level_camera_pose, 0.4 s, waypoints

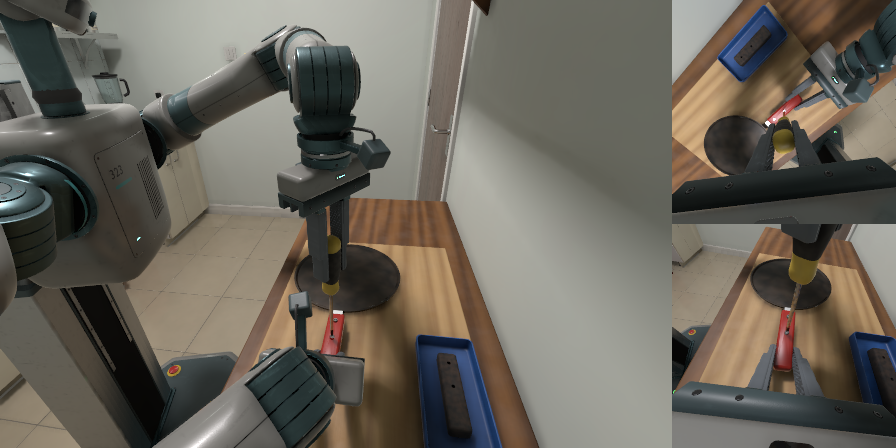R -24 456 347, 10 71 70, 99 0 -15, 30. L -15 291 386, 0 100 0, -67 0 -74, 29. Base. Camera 505, -1 49 87, 100 2 0
R494614337510571570599500485030 L496573347500600500433500426029 B500500500

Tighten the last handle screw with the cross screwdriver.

R494614337510571570599500485019 L496573347499600500527500404000
